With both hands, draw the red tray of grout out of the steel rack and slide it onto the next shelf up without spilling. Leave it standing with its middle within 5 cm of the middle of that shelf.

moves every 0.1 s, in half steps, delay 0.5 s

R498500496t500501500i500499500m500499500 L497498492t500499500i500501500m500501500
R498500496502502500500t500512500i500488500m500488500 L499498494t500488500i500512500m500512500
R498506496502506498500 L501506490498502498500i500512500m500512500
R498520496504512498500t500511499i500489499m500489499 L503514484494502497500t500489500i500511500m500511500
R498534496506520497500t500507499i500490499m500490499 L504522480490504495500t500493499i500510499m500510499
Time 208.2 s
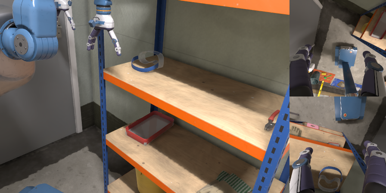C528 R459580502499600497411500546126t500425646i512574647m488574647e427476439 L386578604500600500589500454126t500575645i512426647m488426647e346503529

R497552494508528497500t500506500i500489500m500489500 L508530473485506493500t500494500i500504500m500504500
R497568492508534495500t500506500i500488500m500488500 L513540467481506492500t500494500i500504500m500504500
R495578490510538497500t500506500i500488500m500488500 L515548461479508490500t500501501i500504501m500504501
R495582490510540497500t500507500i500488500m500488500 L514550459477508486500t500489502i500514501m500514501
R495580490510540497500t500508500i500488500m500488500 L514550459477508486500t500498500i500501500m500501500
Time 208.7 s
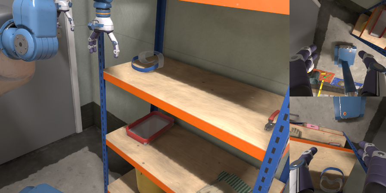C528 R459584502500600500415500553102t500439645i512559647m488559647e427476440 L387580602502600496588496453103t500561646i512441647m488441647e347504530

R495576490510540499500t500509500i500495500m500495500 L516550458477506486500t500488500i500508500m500508500
R495574492510542499500t500509500i500495500m500495500 L516550458477506484500t500503498i500494499m500494499
R497572492512542499500t500509500i500496500m500496500 L516550458477506484500
R497568492512540499500t500509500 L514550459477506484500t500506499
R496564496512538501500t500503500i500495500m500495500 L514550459478504482500
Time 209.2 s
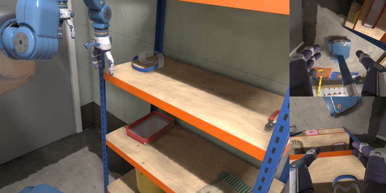C528 R459607501504600508441496580072t500450646i512539647m488539647e432480449 L392593593511596475583477449085t500553647i512450647m488450647e348510534

R498566496512540501500t500513498i500487498m500487498 L514550457478504480500i500499500m500499500
R498568496514544503500t500506499i500496499m500496499 L514548457478502480500
R500568498516544503500t500501500i500503500m500503500 L514548459478502482500
R500566500516542503500 L516550458478502482500
R502562502516542503500 L516550458480500480500
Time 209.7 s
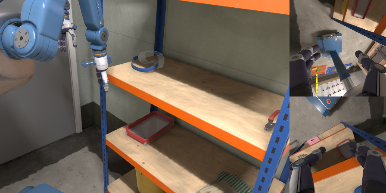C528 R458625500508599515474488596056t500461646i512534647m488534647e439489463 L397607583523586455575455452092t500555646i512446647m488446647e349519539

R502560504518542504500 L514548459480498478500
R503558506518542504500 L513546461482498477500
R503556508519542506500 L515546461482496479500
R503554510521540506500 L515546461484494479500
R505554512523540508500 L514548459484494477500
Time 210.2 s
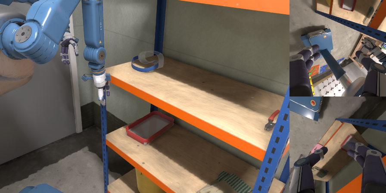C528 R459643501513596524512474596053t500464645i512534646m488534646e447503477 L403620574536571440565434461093t500555646i512445647m488445647e350530543

R507554511523540510500 L514548459484494477500
R507550511521540510500 L514546459484492477500
R509548513521538510500 L515546461486490477500
R511546513523536510500 L512546459488488477500
R515546513523538512500 L514546459488486479500
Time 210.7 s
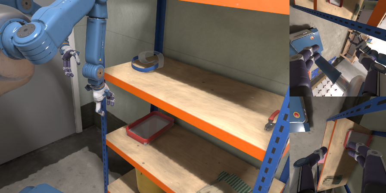C528 R460656504517592534544461581053t500464645i512534646m488534646e452521487 L407631565549554432553419473093t500555646i512445647m488445647e351543547

R517544513523538514500 L516546458488486479500
R521544512523538514500 L516548456488486479500
R523544514523538514500 L514548457490484479500
R527542514523536514500 L514544459492482479500
R529542512523536514500 L514546459494480480500
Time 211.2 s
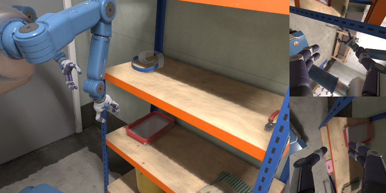C528 R464670509523586546575455548053t500464645i512534646m488534646e457538491 L412645555566532432536407490093t500555646i512445647m488445647e352558547

R535540511523536514500 L514546459494478482500
R537540511523536514500 L514546459496478482500
R541538510523536514500 L514546457497476484500
R545540510523536516500 L514544457499476486500
R551538510523536516500 L514544457501476488500
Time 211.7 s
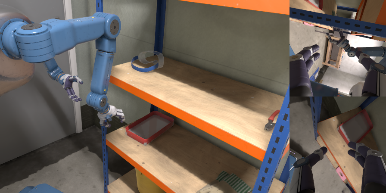C528 R470681513528580554590459514053t500464645i512534646m488534646e461554490 L417656546578515440519402501093t500555646i512445647m488445647e353575544

R555538509523536516500 L516546454501474488500
R559536509523536516500 L516544456501474490500
R563536509524536518500 L514544457503472492500
R567534508524536518500 L514542457506472495500
R569530506523534516500 L514540459504474498500
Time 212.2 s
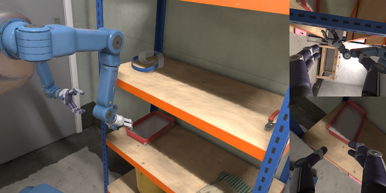C528 R484692517537571560593475473053t500464645i512534646m488534646e464568486 L422670536591501459504400505093t500555646i512445647m488445647e354590537

R567526506521532516500 L513536461504478500500
R563520505519528514500 L511530469504480502500
R547512504513522511500 L508518477504486502500
R530506499509514507500 L503510484502492502500
R516500499504508504500 L499502490
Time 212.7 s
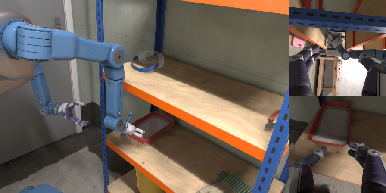C528 R500701520544566561583496444053t500464645i512534646m488534646e467581481 L427681527598497479497400503093t500555646i512445647m488445647e356603526

L497498494500498500500
hold
hold
hold
hold
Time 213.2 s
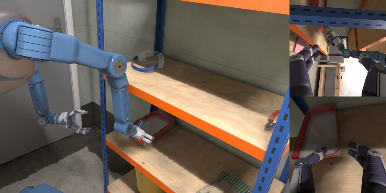C528 R511705521549563560572510431053t500464645i512534646m488534646e468588476 L429687523600498490498400500093t500555646i512445647m488445647e357608521

R498496496
L498494496
R498496496
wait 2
Rt500501500i500499500m500499500
R500498498t500505500i500495500m500495500
R502504502
R509516509t500505500i500495500m500495500
R516526517500498500500t500505500i500495500m500495500
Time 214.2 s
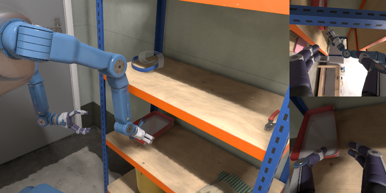C528 R511705521549563560572510431053t500464645i512534646m488534646e468587477 L429687523600498491498400500093t500555646i512445647m488445647e357608521

R520532524t500505500i500495500m500495500
R520532524t500505500i500495500m500495500
R514524519t500505500i500496500m500496500
R507512511t500505500i500496500m500496500
Rt500505500i500496500m500496500
R498492496t500505500i500496500m500496500
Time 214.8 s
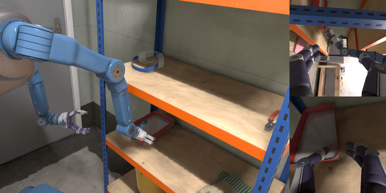C528 R515712526548563561572510432037t500472645i512527646m488527646e465596474 L429687523600498491498400500093t500555646i512445647m488445647e357608521

Rt500505500i500496500m500496500
Rt500505500i500496500m500496500
Rt500505500i500496500m500496500
Rt500505500i500496500m500496500
Rt500505500i500496500m500496500
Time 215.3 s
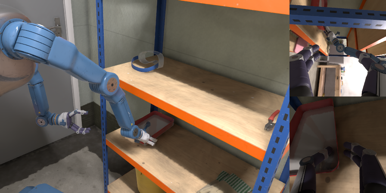C528 R518716529548563561572510432024t500480645i512521646m488521646e461605469 L429687523600498491498400500093t500555646i512445647m488445647e357608521

Rt500505500i500496500m500496500
Rt500505500i500496500m500496500
Rt500505500i500501500m500501500
Rt500501500i500500499m500500499
Rt500507496i500495498m500495498
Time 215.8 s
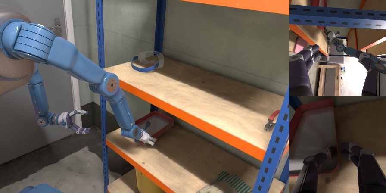C528 R518716529548563561572510432011t500487645i512515646m488515646e461605469 L429687523600498491498400500093t500555646i512445647m488445647e357608521

Rt500517490i500486495m500486495
Rt500527482i500479490m500479490
Rt500527482i500480490m500479490
hold
R493488491
R491490485
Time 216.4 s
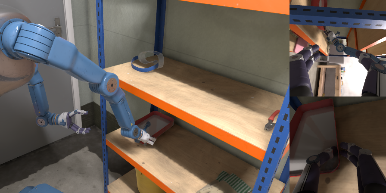C528 R518716529548563561572510432003t500492645i512511645m488511645e461605469 L429687523600498491498400500093t500555646i512445647m488445647e357608521

R488490479500502500500
R481492466500504500500
R474494452500506500500 L497494494
R463494441500508500500
R454496432500510500500
R448496430500512500500
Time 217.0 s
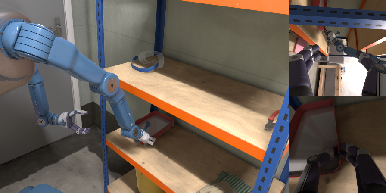C528 R517716529548563561572510432000t500494643i512508644m488509644e461604469 L429687523600498491498400500093t500555646i512445647m488445647e357608521

R442496431500514500500
R436496435500514500500
R433498440500514500500
R431498444500516500500
R425498446500516500500
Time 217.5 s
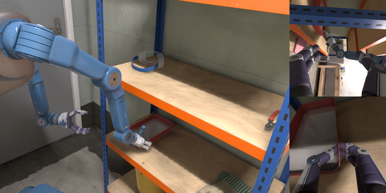C528 R509716516553563557567510427000t500494643i512508644m488508644e463598473 L429687523600498491498400500093t500555646i512445647m488445647e357608521

R424498452500516500500
R420498457500516500500
R419498465500518500500
R421498471500518500500
R432498476500514500500
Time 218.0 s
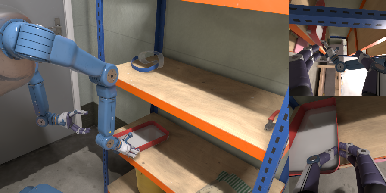C528 R491716499560563548555510417000t500494643i512508644m488508644e456598478 L429687523600498491498400500093t500555646i512445647m488445647e357608521

R444498481500512500500
R463498489500508500500
R475498494500504500500
hold
R496498496
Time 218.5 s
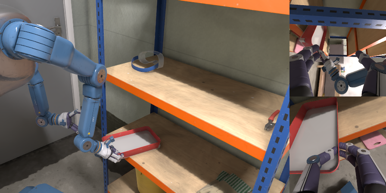C528 R473716490567563539543510410000t500494643i512508644m488508644e442601484 L429687523600498491498400500093t500555646i512445647m488445647e357608521

hold
hold
R500496498t500521487i500485493m500485493
R500494498t500502497i500501499m500501499
R500490498t500478502i500520502m500520502
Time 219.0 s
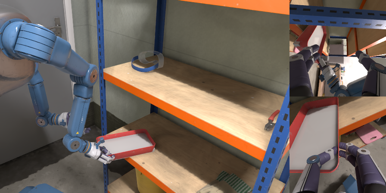C528 R465716488569563536538510408000t500494643i512508644m488508644e437602485 L429687523600498491498400500093t500555646i512445647m488445647e357608521

R500486498t500472502i500523502m500522502
R498476498t500471502i500524502m500525502
R500468498t500484501i500514501m500514501
R502460498500502498500t500494500i500506500
R508452501m500502500 L497496494500498500500
R517448507500502498500 L495494490
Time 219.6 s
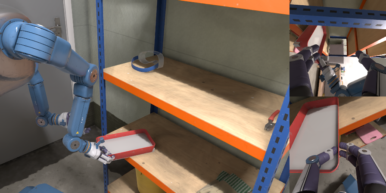C528 R466715488568563536539510408015t500485644i512517645m488517645e437601486 L429687523600498491498400500093t500555646i512445647m488445647e357608521

R529448510498502498500 L495494488500498500500
R546444516498504496500 L495494488500496500500
R560442523497506494500 L495496488
R573436528495508492500 L493496489500496500500
R579432529495508492500 L493496491
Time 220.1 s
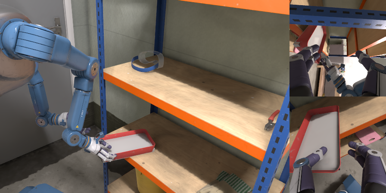C528 R467704489569563535538510408054t500464645i512535646m488535647e439592491 L429687522600498492498400500093t500555646i512445647m488445647e357608521

R583430531495508492500 L495494490502498500500
R581432531495508492500
R571440526495508492500 L497496494
R560448521497506494500
R545460514498504496500
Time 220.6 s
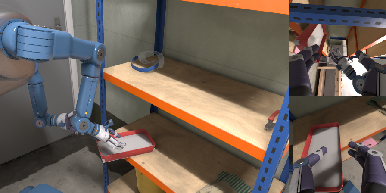C528 R483689496573561530534505406054t500464645i512535646m488535647e448575494 L428687520600498495498400500093t500555646i512445647m488445647e358607521

R531472509
R516484505500502498500
hold
R502496496
R500498496500500498500
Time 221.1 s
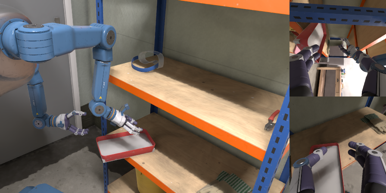C528 R500675502578558524529501404054t500464645i512535646m488535647e458559492 L427687520600498495498400499093t500555646i512445647m488445647e358607521

hold
hold
hold
hold
hold
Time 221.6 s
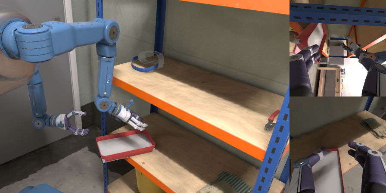C528 R504672504579557523528500404054t500464645i512535646m488535647e459557491 L427687520600498495498400499093t500555646i512445647m488445647e358607521

R499498494
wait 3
R500502496 L500500496
R500512496e498526500 L500508496e493524493
R498526496e498540500 L498522496e494538495
R498538496e498552500 L498536496e493552493
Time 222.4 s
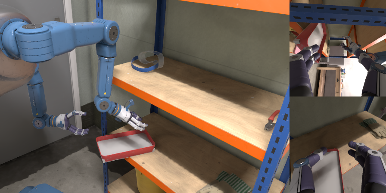C528 R504672503579557523528500404054t500464645i512535646m488535647e459557491 L427687520600498495498400499093t500555646i512445647m488445647e358607521

R500548498e498562500 L498548498e487564487
R500552498e498566500 L498550498e487568485
R500548496e498562500 L498546498e489562489
R500540496e498554500 L498538496e493554493
R500538496e498552500 L498536496e494552495
R498540496e498554500 L498538498e493554493
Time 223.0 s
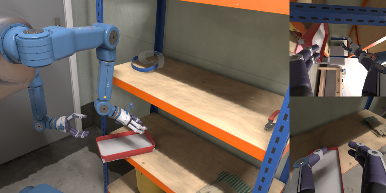C528 R503681503579557523528500404054t500464645i512535646m488535647e459566491 L427695520600498495498400499093t500555646i512445647m488445647e358615520

R498544496e498558500 L500542498e493558491
R500542496e498556500 L498540496e493556493
R500540498e498552500 L498536496e493552493
R500538496e498552500 L498536498e493552493
R500534496e498548500 L500532498e498546496
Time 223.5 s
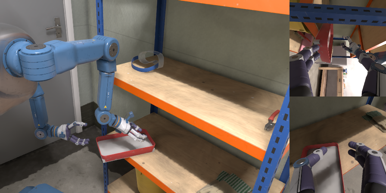C528 R504691503579557523528500404054t500464645i512535646m488535647e459578492 L427706520600498495498400499093t500555646i512445647m488445647e357627519

R500524496e500538500 L500522496e502536502
hold
L498498498
hold
hold
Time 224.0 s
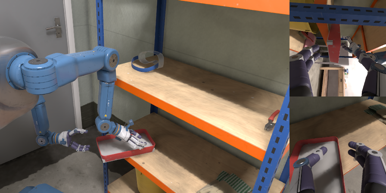C528 R503704503579557523528500404054t500464645i512535646m488535647e459589491 L427718520600498495498400499093t500555646i512445647m488445647e357638520

hold
R502502498t500505500i500495500m500495500 L504496496t500494500i500505500m500505500
R504506498 L511496493
R514516501t500505500i500495500m500495500 L533496491i500505500m500505500
R526526504t500505500i500495500m500494500 L551496490i500505500m500505500
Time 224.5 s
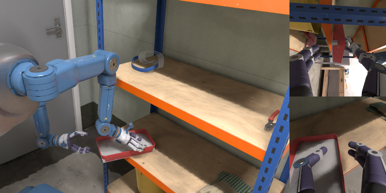C528 R504705503579557523528500404054t500464645i512535646m488535647e459590491 L427719520600498495498400499093t500555646i512445647m488445647e358640521

R537536505t500505500i500495500m500494500 L567492490i500505500m500505500
R539538507t500505500i500495500m500494500 L570490492t500499500i500505500m500505500
R531530505t500505500i500495500m500494500 L558492493t500497500i500505500m500505500
R522520502t500505500i500495500m500494500 L540494493i500505500m500505500
R510508501t500505500i500495500m500494500 L518496496t500496500i500505500m500505500
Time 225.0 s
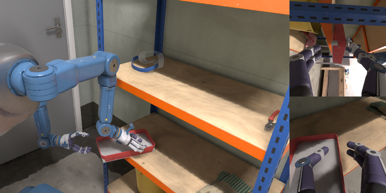C528 R506708504579557523528500404044t500469645i512530646m488530647e461593490 L432719519600498495498400499083t500550646i512450647m488450647e360640518

R502502498t500505500i500495500m500494500 L504500496t500497500i500505500m500505500
R500498498t500505500i500495500m500494500 L498502496500500500500t500496500i500505500m500505500
Rt500505500i500495500m500494500 L495500494t500495500i500505500m500505500
Rt500505500i500495500m500494500 L495496494t500495500i500505500m500505500
Rt500505500i500495500m500494500 Lt500495500i500505500m500505500
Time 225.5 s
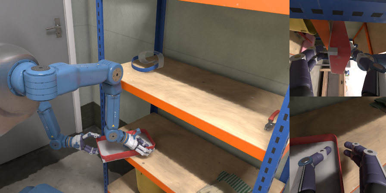C528 R514716506579557523528500404027t500477645i512522646m488520647e464601487 L447719518600498495498400499072t500547646i512458647m488458647e363643511

Rt500505500i500495500m500494500 Lt500495500i500505500m500505500
Rt500505500i500495500m500494499 Lt500495500i500505500m500505500
Rt500505500i500495500m500494499 Lt500495500i500505500m500505500
Rt500505500i500495500 Lt500495500i500505500m500505500
Rt500499500i500495500m500495500 Lt500501500i500505500m500505500
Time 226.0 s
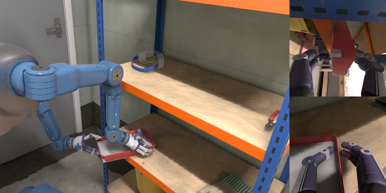C528 R514716506579557523528500404012t500484645i512515647m488512647e464601487 L447721518600498495498400499058t500540646i512465647m488465647e362645509

Rt500499500i500495500m500501500 Lt500501500i500505500m500505500
Ri500495500 Li500505500m500505500
Ri500497500m500501500 Li500505500m500505500
Rt500513495i500491496m500490496 L496492496i500505500m500505500
Rt500524487i500483490m500481491 Li500505500m500505500
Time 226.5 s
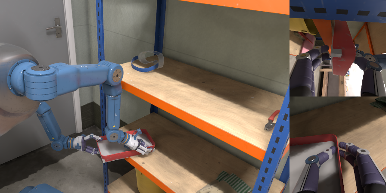C528 R514716506579557523528500404001t500489646i512509647m488506647e464601487 L447720518600498495498400499047t500535646i512471647m488471647e362645509

Rt500531480i500476485m500474486 Lt500494499i500504499m500504499
Lt500480495i500514495m500514495
L495490494500500498500t500468490i500523491m500522491
L495488494t500466487i500526489m500526489
R500494496
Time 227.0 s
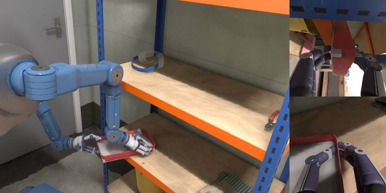C528 R514716506579557523528500404000t500490645i512506647m488505646e464601487 L447721518600498495498400499042t500537646i512477647m488477647e362646509

R500490496 L494480497i500527489m500527489
R500486496 L494472497499500494500t500476491
R502482496 L496466498i500528489m500529489
R502476496 L496464498
R502478496 L496466496
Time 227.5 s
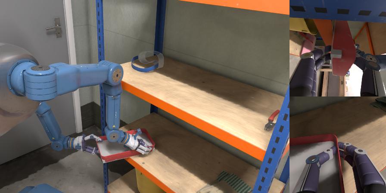C528 R514715506579557523528500404000t500491644i512505646m488504646e464600487 L448721518600500495500400500028t500524642i512479646m488478646e362644510

R502486496 L496468498
hold
L498478498t500481493i500531488m500532488
hold
hold
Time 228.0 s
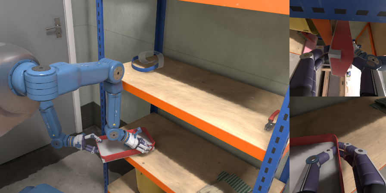C528 R514712506578558523528500404000t500491645i512505646m488504646e464597488 L447718518600503495503400500025t500519641i512476647m488476647e366638514

R499492494 L496476498
R495492492500504500500 L492472499501502488500
R486490483500508498500 L484468499501506488500
R473488472500512498500 L476466500501510488500
R462490461500518498500 L468470501499516486500t500480491i500532487m500533487
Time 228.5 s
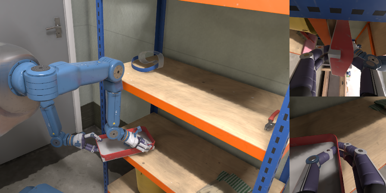C528 R514712506579558523528500404000t500491645i512505646m488504646e464596487 L447717518600503495503400500026t500518641i512476647m488475647e367637515

R453492450500524500500 L464476499499520486500
R444494437500528500500 L462480497499526486500
R441494425500532498500 L463478495499530486500
R443492419500534498500 L469476493499532486500
R445488418500536498500 L477472490499532486500
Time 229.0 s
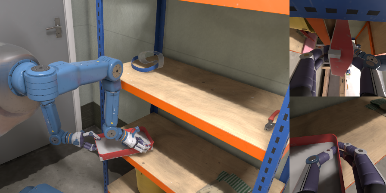C528 R509711501580558516520500402000t500491645i512505646m488504646e461595490 L443714518599504488504400500027t500519642i512476647m488475648e367632520

R449482416500538500500 L485466485497532486500
R451476416500536500500 L490460483495532486500
R452470414500536498500 L496456478495532486500
R454466414500536498500 L498452474495532488500
R459460417500536498500 L501448468491532491500
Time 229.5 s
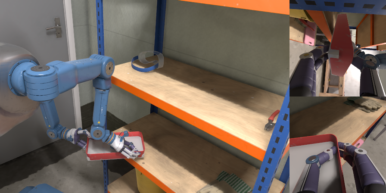C528 R494710483582558494493500400000t500491645i512505646m488504646e450595496 L435713515593504463504400499027t500519642i512475647m488475648e363632525

R460456415500538500500 L507442465489534491500
R463450417500536500500 L511436463489532491500
R465444421500534500500 L511430461489530491500
R472440432498528498500 L509426463487524493500
R477436444498524498500 L507422467487520493500
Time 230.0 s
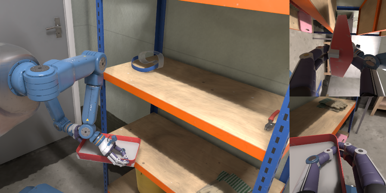C528 R484703464577558472465500406000t500491644i512505646m488504646e443591499 L436707512580504440503400497027t500519642i512475647m488475648e365627526

R484434459498516500500 L500422476487512493500
R492438475500508500500 L495426484487506493500
R495442486500504498500 L493430493
R497450490 L496438496
R497462492 L498450498
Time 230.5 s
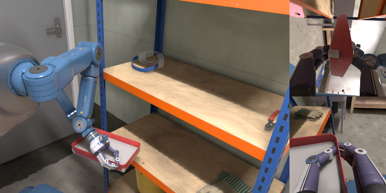C528 R475690447566558452441500419000t500491644i512505646m488504646e439579499 L441693505562504421502400496027t500519642i512476647m488475648e373616525

R497476492 L498462500
R499488492 L498474500
hold
hold
hold
